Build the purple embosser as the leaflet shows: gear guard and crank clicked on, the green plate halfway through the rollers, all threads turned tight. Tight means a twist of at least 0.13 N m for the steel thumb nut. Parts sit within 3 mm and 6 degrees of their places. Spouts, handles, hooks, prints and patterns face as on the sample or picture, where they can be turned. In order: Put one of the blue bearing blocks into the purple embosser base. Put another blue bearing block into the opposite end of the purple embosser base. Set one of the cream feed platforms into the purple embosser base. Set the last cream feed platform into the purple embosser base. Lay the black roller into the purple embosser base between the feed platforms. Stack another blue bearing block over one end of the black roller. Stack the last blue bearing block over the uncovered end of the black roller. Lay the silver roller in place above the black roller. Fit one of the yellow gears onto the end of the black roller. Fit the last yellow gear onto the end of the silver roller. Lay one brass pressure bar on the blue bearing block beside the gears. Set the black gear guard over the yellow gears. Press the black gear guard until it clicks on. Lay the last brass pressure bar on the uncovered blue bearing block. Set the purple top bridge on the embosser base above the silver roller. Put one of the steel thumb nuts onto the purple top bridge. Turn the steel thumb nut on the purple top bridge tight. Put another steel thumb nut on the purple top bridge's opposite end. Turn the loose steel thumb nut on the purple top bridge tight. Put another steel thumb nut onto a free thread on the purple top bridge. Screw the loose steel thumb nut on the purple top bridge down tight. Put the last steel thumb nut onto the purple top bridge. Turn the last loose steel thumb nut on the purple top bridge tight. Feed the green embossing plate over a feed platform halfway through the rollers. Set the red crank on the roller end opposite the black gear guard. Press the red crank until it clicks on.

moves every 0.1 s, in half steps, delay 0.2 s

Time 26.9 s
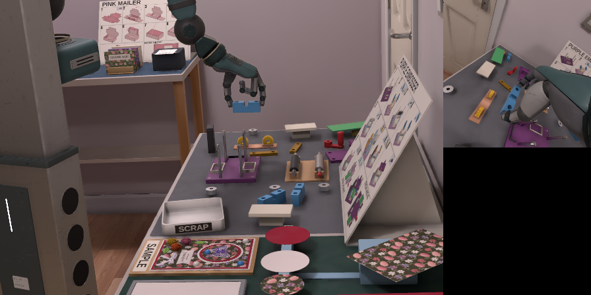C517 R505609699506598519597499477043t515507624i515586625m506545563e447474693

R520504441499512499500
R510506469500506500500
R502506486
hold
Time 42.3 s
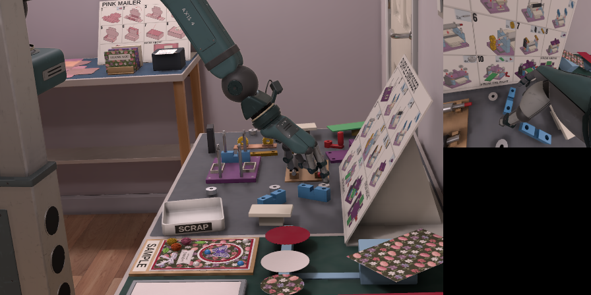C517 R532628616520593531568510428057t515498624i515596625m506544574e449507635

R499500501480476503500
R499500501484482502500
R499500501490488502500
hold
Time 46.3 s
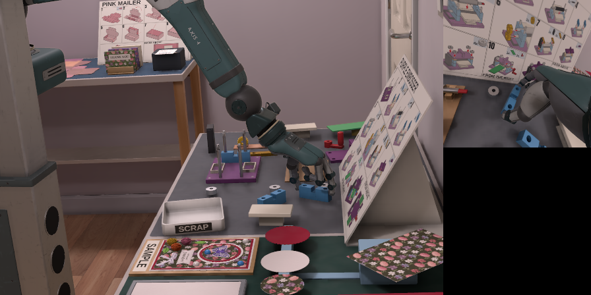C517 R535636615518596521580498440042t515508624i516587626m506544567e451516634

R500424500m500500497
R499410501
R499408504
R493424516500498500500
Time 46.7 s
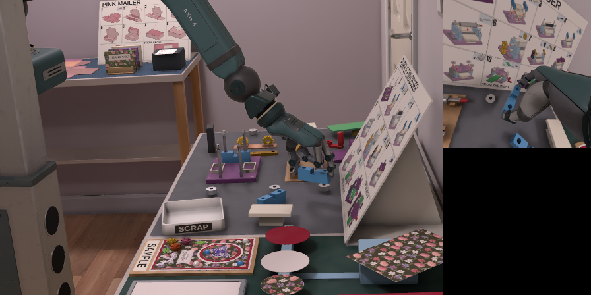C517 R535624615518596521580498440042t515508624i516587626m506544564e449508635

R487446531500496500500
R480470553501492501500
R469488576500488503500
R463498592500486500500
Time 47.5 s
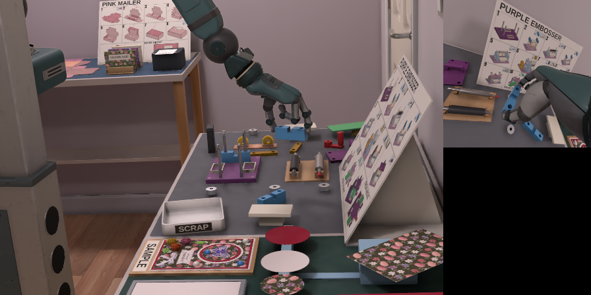C517 R524609639515596523587498450042t515508624i516587626m506544563e442488646

R460498603501482501500
R459500602501480501500
R459500602500480500500
R460500603500480500500
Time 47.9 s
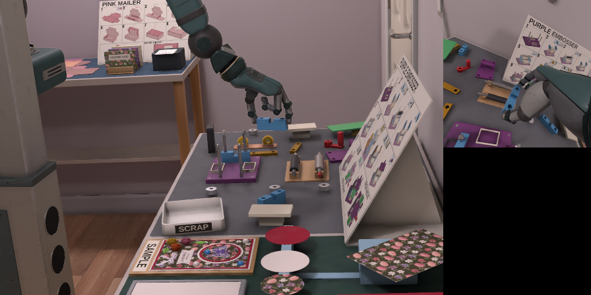C517 R515609660512596524593498463042t515508624i516587626m506544563e440483655

R460500603501480501500
R462500596501480501500
R466500586500482500500
R473502566500486500500
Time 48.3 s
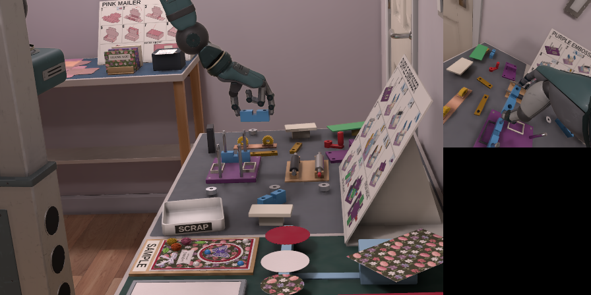C517 R506609683507596526598498479042t515508624i516587626m506544563e437480668

R485504539500492500500
R492506520
hold
R499502504501500501500
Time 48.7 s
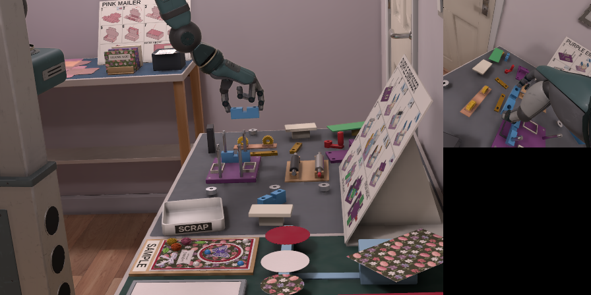C517 R502610692506596526599498486042t515508624i516587626m506544563e436480672

hold
R500500500500500500500
B496500500
B486500500
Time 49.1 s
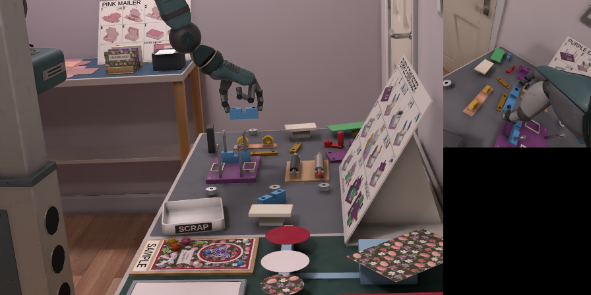C517 R502610693505596527599499486042t515508624i516587626m506544563e436480673

R500498497 B471500500
Rt503525497m500501500 B457500502
B447500503
B442500503
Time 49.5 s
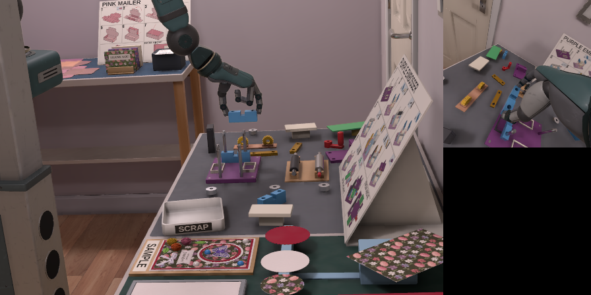C517 R499610682505596527599499485042t515508624i516587626m506544563e433480661

B443500502
B448500501
B457500501
B470500500
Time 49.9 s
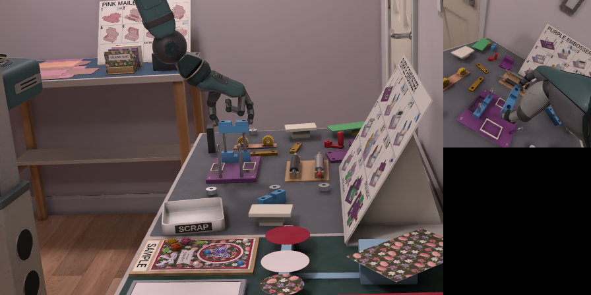C517 R494610661505596527599498486042t516508624i516587626m506545563e429480643

B485500500
hold
hold
hold
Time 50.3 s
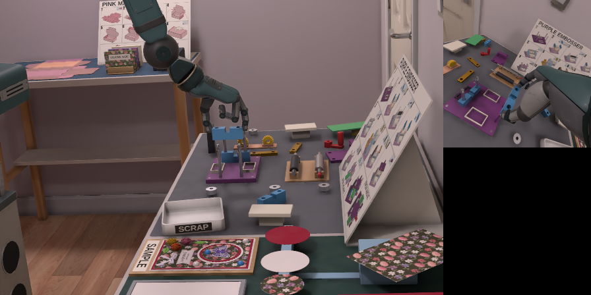C517 R491610650505596527599498486042t516508624i516587626m506545563e425480630

hold
hold
hold
hold
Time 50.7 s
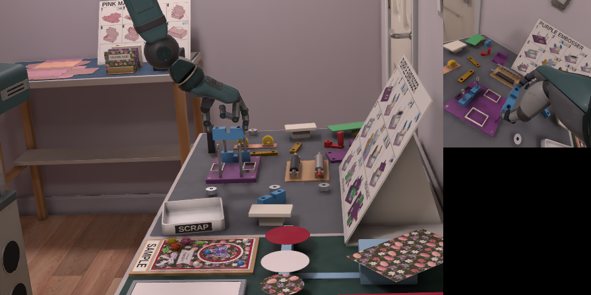C517 R491610651505596527599499486042t516508624i516587626m506545563e425480630

R497506500
R497512500500498497500
R497510500
hold
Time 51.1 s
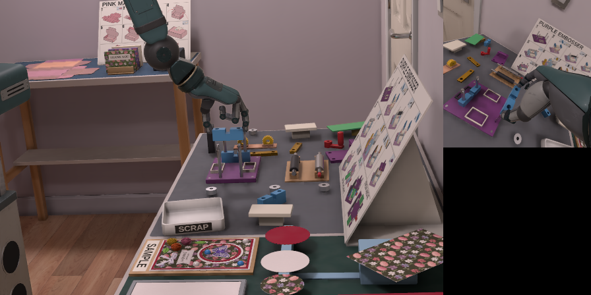C517 R491611650506596527599498486042t516508624i516587626m506545563e426481630

hold
hold
Rt500525497
hold
hold
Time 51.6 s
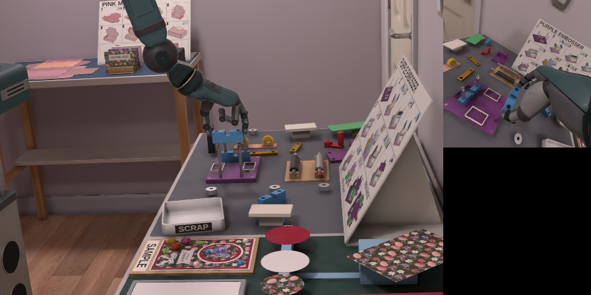C517 R490612650506596526599497486042t516508624i516587626m506545563e426481630

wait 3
R500500500
hold
hold
R501502501501502499500
R501506501t503525497
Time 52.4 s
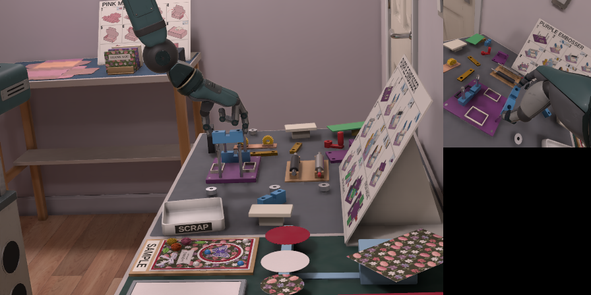C517 R491612651506596527599497486042t515508624i516587626m506545563e426481631

R501510501503502500500
R500510500
R500510500
R500510500
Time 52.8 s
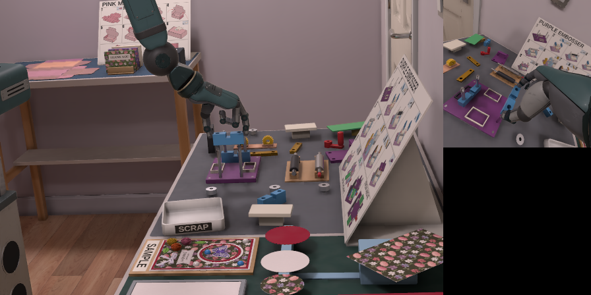C517 R491613651507596528599497485042t516508624i516587626m506545563e427482631

R501506499
hold
hold
hold
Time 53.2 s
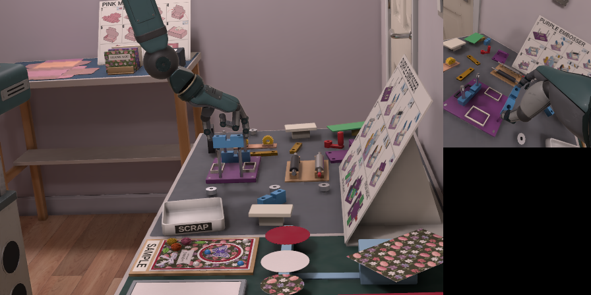C517 R491615651507596528599497485043t516508624i516587626m506545563e428484631

R500508500
R500514500
R501516499
R501512499
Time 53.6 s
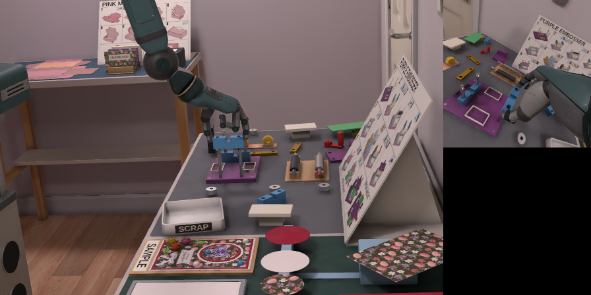C517 R491616651507596528599497485043t516508624i516587626m506545563e429485631

R500510500
R500510500500500500500
hold
Rt500525497
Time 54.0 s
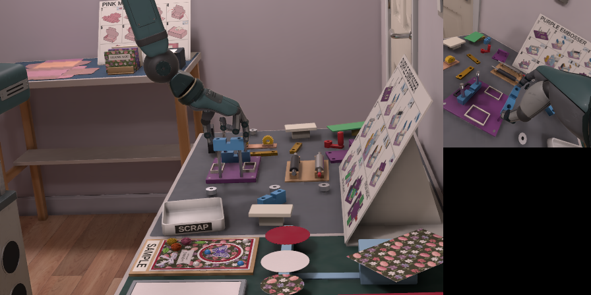C517 R491617651507596528599497485043t517508624i516587626m506545563e429486631

R501508499
R501506499
R503502500
hold
R504502498
hold
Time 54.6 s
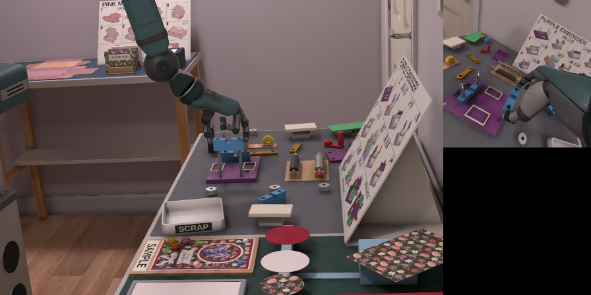C517 R491617651507596528599497485043t516508624i515587626m506545563e429485631

R501504499
R499504499
R497504500
R496504502
hold
R500502500
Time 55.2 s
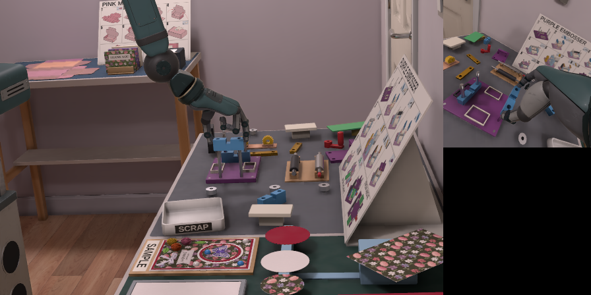C517 R491617651507596528599497485043t516508624i516587626m506545563e429485631

R503500497
R504502498
R501504499
R500504500
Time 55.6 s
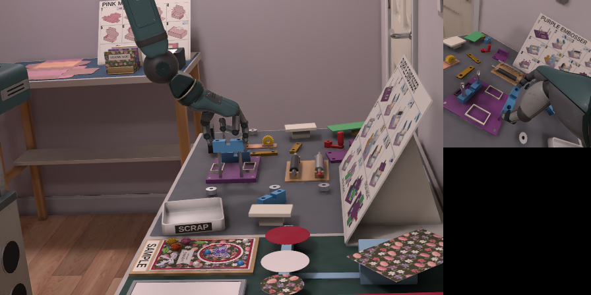C517 R491617651507596528599497485043t515508624i516587626m506545563e430486631

hold
hold
hold
R500512500
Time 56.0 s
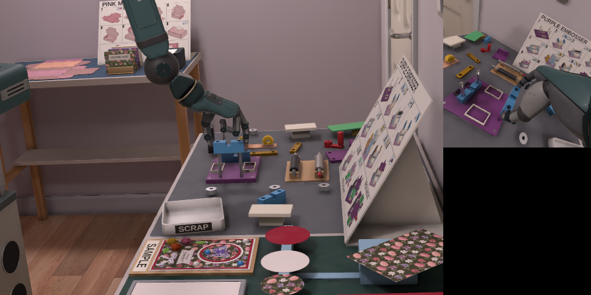C517 R491618651507596528599497485043t515508624i516587626m506545563e430486631

R501526499
R501542499
R500552500
R500550500
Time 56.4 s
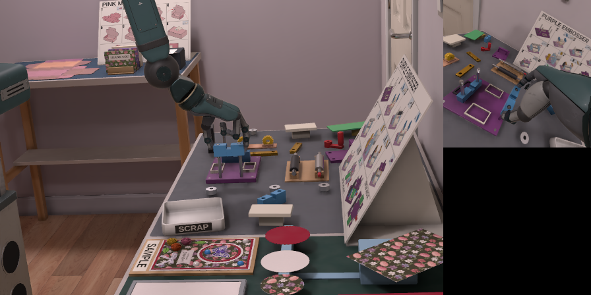C517 R491622651507596528599497485043t515508624i516587626m506545563e433491632

R500544500
R501532499
R501518499
R500508500
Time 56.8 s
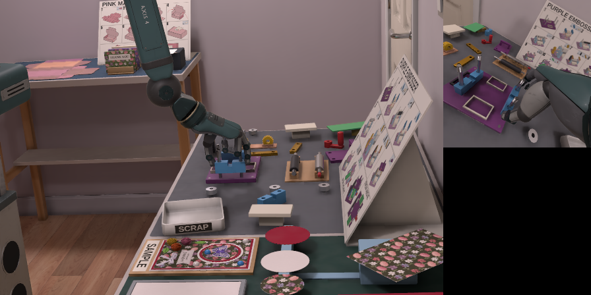C517 R491632651507596528599497485043t515508624i516587626m506545563e437499633

hold
hold
R500500500
hold
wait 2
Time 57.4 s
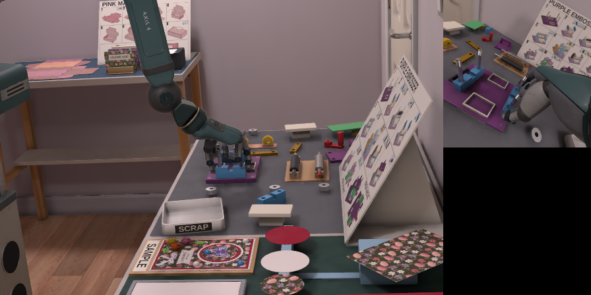C517 R491633651507596528599497485043t515508624i516587626m506545563e437500633

R500500500
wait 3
Rt502525497i501478497
Rt501512500i500489500
Rt500499500i500501500
Rt500497500i500502500
Rt500496500i501504500
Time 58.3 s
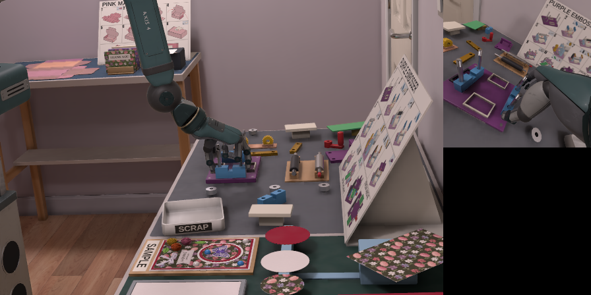C517 R491633651507596528599497485046t515506624i515589626m506545563e437499633

Rt500491500i500508500m500499503
Ri500508500m500499507
Rt500495500i499503500m500498508
Ri500499500m500499507
R500494500m500500505
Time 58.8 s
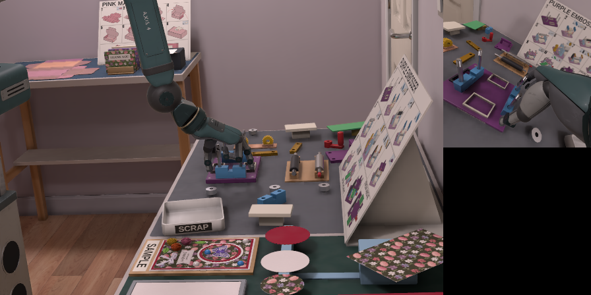C517 R491633651507596528599497485057t515498624i515597626m506544568e437500633

R500486500
R500468500
R500448500
R499438499
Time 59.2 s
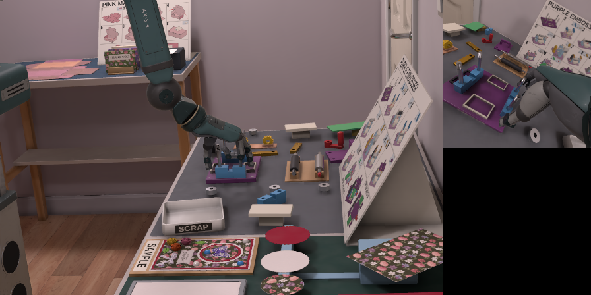C517 R491630651507596528599497485056t515498624i515595626m506543574e436496633

R500438500
R500448500
R500464500
R499482501
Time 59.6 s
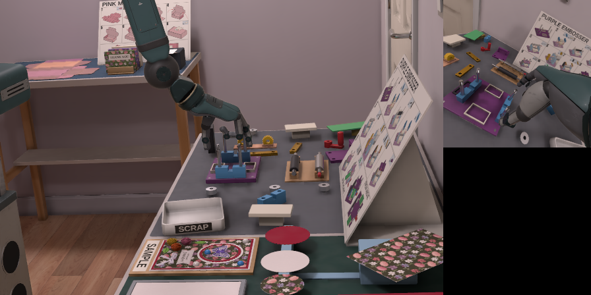C517 R491617651508596528599497485056t515498624i515595626m506543574e430486631

hold
hold
hold
Ri500501500m500500502
Rt500498500i502504500m499501514
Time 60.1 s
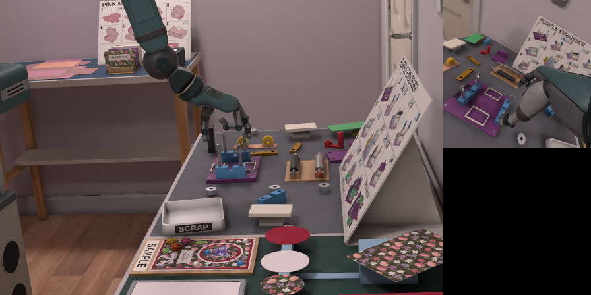C517 R491615651507596528599497485056t515498624i515595626m506543574e428484631

Rt500494500i506508500m498514535
Rt500491499i507509499m499545547
Rt501492499i506506499m501554536
Rm502549517
Ri502501500m502527503
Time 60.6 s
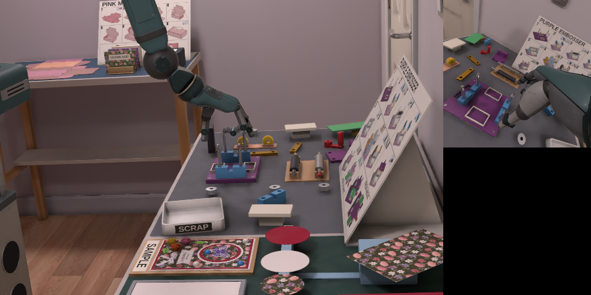C517 R491615651507596528599497485072t515492624i520602625m505556609e428484631

Rm501512500
Rt500501500i500499500m500501499
R503492500t500513501i500488501m500490499
R506482503499498499500t500517502i500488501m500489500
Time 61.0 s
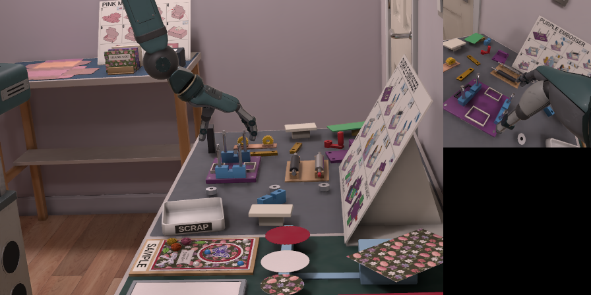C517 R491615651507596528599497485096t516488623i524605625m507605626e428484631

R519482512497494500500t500515501i500490500m500488500
R539490526494490500500t499512500i500492499m500488500
R560498538490484499500t499504500i500491500m500490500
R578500549487478499500t500504500i500497500m500495500
